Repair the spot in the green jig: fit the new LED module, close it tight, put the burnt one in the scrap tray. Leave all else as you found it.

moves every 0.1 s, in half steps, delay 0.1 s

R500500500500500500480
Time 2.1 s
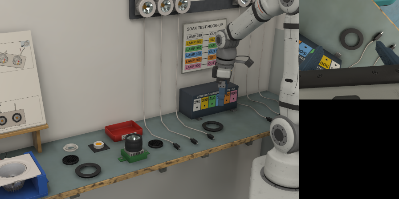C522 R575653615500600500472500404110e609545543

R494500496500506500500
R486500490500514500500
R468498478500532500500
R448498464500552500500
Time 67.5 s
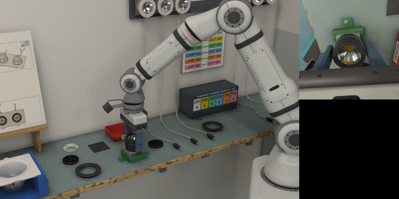C522 R491673559500600500447500585066e564558542

R500498500500378500500
R500500500500378500500
R500500500500378500500
R502500499500378500500
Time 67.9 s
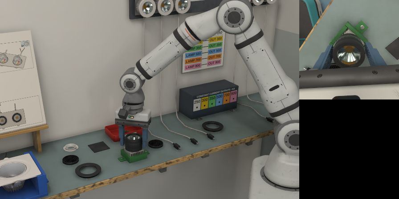C522 R491673559500600500401500514066e564558542

R502500499500380500500
R500500500500380500500
R500500500500378500500
R500498500500378500500
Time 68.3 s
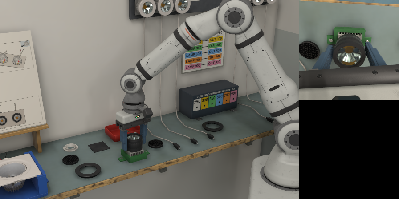C522 R491673559500600500427500431066e564558542

R500498500500380500500
R500500500500380500500
R500500500500378500500
R500500500500378500500
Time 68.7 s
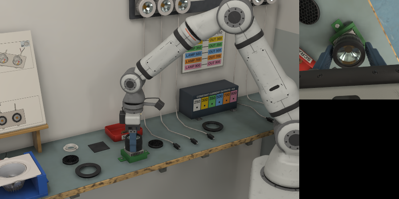C522 R491673559500600500509500400066e565558542

R500500500500378500500
R500500500500380500500
R500500500500380500500
R500498500501378502500
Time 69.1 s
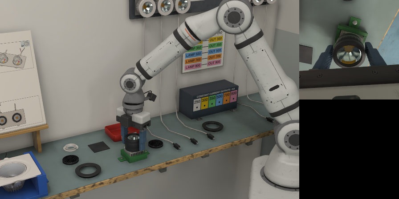C522 R491673559500600500583500445066e564558542

R500498500501378502500
R502500499500380500500
R500500500500388500460
R500500500500428500460
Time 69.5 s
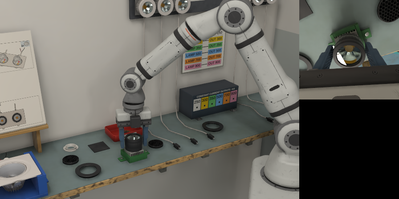C522 R491673559500600500595500531066e564558542

R501498502500472500460
R500500500500496500460
R500500500500502500490
R500500500501502502490
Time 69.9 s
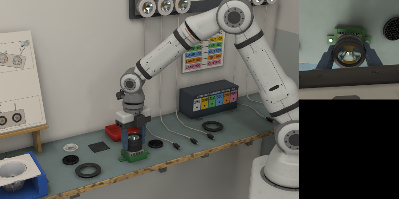C522 R491673559500600500580500560057e564558542

R500500500500508500490
R500500500500550500500
R500500500500594500500
R500500500500616500500
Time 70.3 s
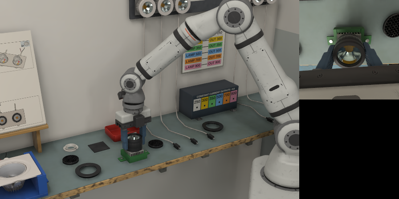C522 R491673559500600500589500546057e564558542

R500500500500620500500
R500500500500622500500
R500500500500622500500
R500500500500622500500
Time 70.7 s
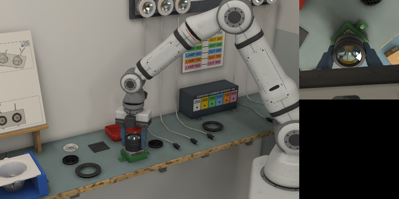C522 R491673559500600500592500462057e565558542

R500500500500622500500
R500500500500622500500
R500500500500620500500
R500500500500620500500
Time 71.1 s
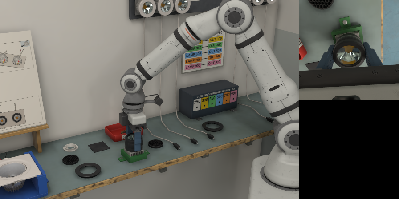C522 R491673559500600500527500404057e565558542

R500500500500622500500
R500500500498622501500
R500500500498622501500
R500500500500622500500
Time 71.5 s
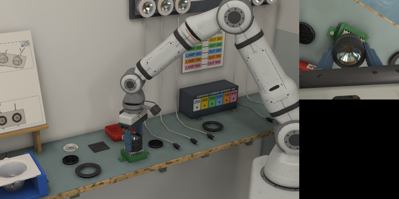C522 R491673559500600500442500419057e565558542

R500500500500620500500
R500500500498620501500
R500500500498622501500
R500500500500622500500
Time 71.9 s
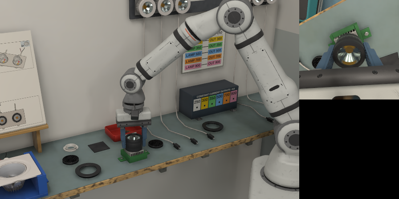C522 R491673559500600500400500494057e564558542

R499500498500622500500
R500500500500622500500
R500500500499612503500
R500500500501570502500
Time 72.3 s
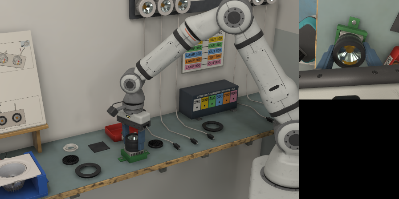C522 R491673559501600500434500575057e564558542

R500500500500526500500
R498500501500506500500
hold
hold
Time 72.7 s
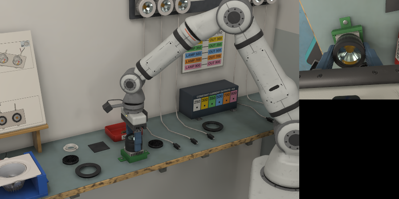C522 R491673559501600500461500592057e564558542

R500500500501500502510
hold
hold
hold
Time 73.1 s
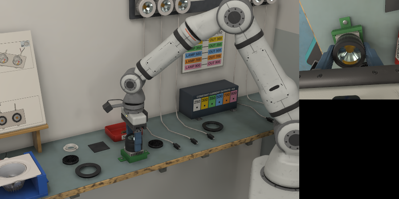C522 R491673559500600500461500592063e564558542

R500500500500490500500
R500500500500450500500
R500500500500406500500
R500500500500384500500
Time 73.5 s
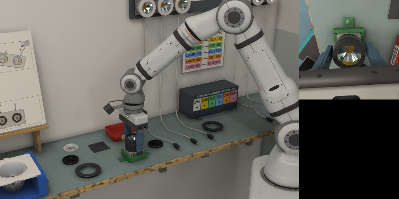C522 R491673559500600500439500580067e564558542

R500498500500378500500
R500500500500378500500
R500500500500380500500
R500500500500380500500
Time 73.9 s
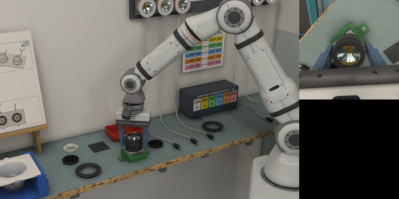C522 R491673559500600500400500503067e564558542

R500498500500378500500
R502498499500378500500
R500500500500378500500
R500500500500380500500
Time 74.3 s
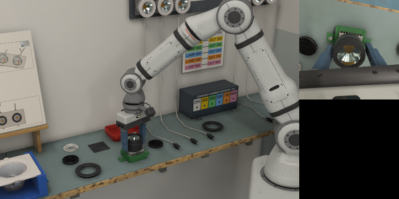C522 R491673559500600500436500423067e565558542

R500500500502380499500
R500500500502378499500
R500500500500378500500
R500500500500380500500
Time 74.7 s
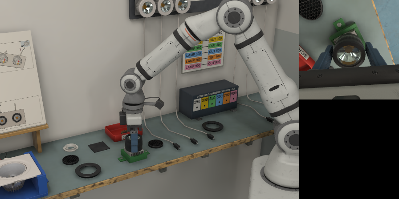C522 R491673559500600500520500402067e564558542

R500498500500388500460
R500498500500428500460
R500500500500474500460
R502500499500496500460
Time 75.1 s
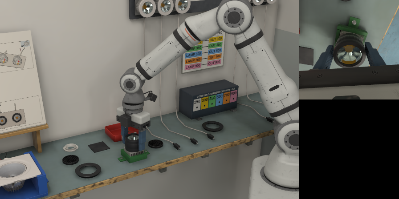C522 R491673559500600500575500434060e564558542

R500500500500500500460
R500500500500500500490
R500500500500508500490
R500500500500550500490
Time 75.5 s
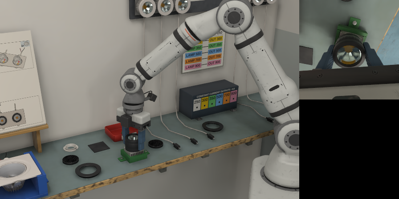C522 R491673559500600500575500434057e564558542

R500500500500596500500
R500500500500618500500
R500500500500620500500
R500500500500620500500
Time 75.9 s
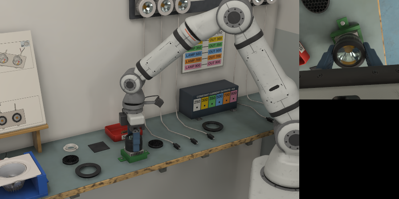C522 R491673559500600500516500401057e564558542

R500500500500622500500
R500500500500622500500
R500500500500622500500
R500500500500620500500
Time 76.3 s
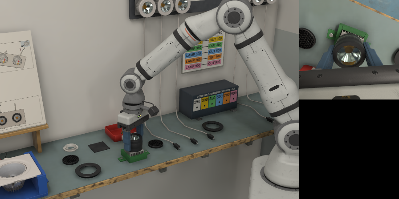C522 R491673559500600500433500426057e564558542

R500500500500620500500
R500500500500622500500
R500500500500622500500
R500500500500622500500
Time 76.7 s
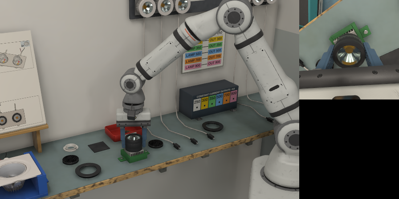C522 R491673559500600500400500506057e564558542

R500500500500620500500
R500500500500620500500
R500500500500614500500
R500500500500572500500
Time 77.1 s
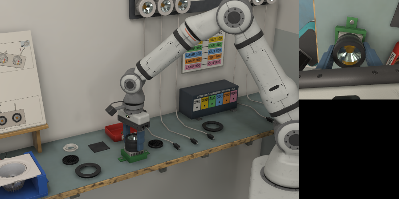C522 R491673559500600500442500581057e564558542

R500500500500528500500
hold
hold
R500500500500536500500
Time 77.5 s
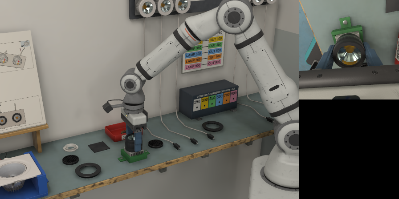C522 R491673559500600500460500592057e564558542

R500500500500566500500
R500500500500550500500
R498500501500522500500
hold
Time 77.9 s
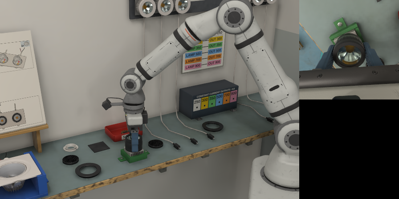C522 R491673559500600500488500599058e564558542

hold
R500500500500504500515
hold
hold
hold
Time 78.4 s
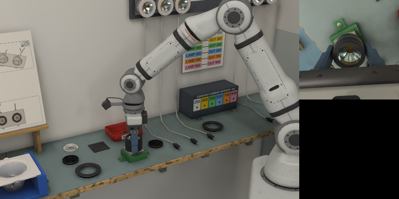C522 R491673559500600500490500599067e564558542

hold
R500500500
hold
R500492500
R500480500
R500460500
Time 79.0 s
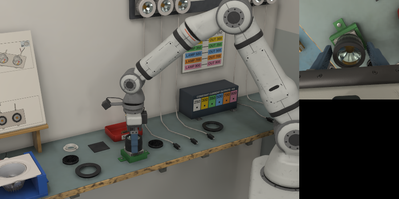C522 R491673559500600500491500600073e564558542

R500442500500500500537
R500426500
R500416500
R502422499
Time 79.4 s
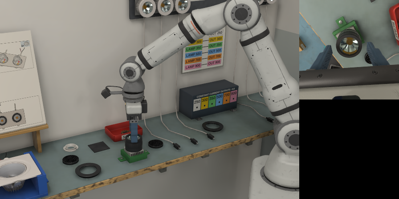C522 R491661559500600500491500600073e570555541

R502434499
R500454500
R498472501
R500488500
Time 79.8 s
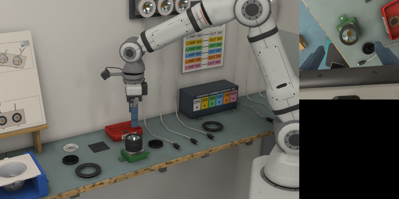C522 R491647559500600500491500600109e576552540

R500496500
hold
hold
hold
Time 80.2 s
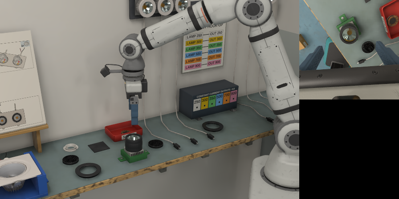C522 R491645559500600500491500600110e576552540

hold
hold
hold
hold
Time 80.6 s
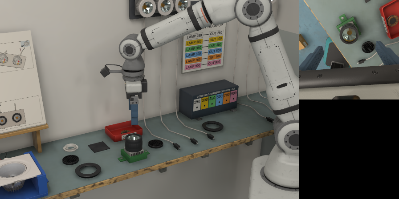C522 R491645559500600500491500600110e576552540

hold
hold
hold
hold
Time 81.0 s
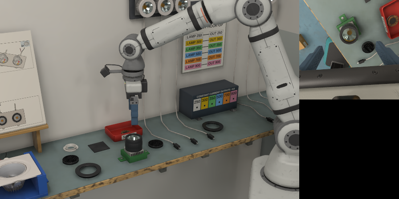C522 R491645559500600500491500600110e576552540

done
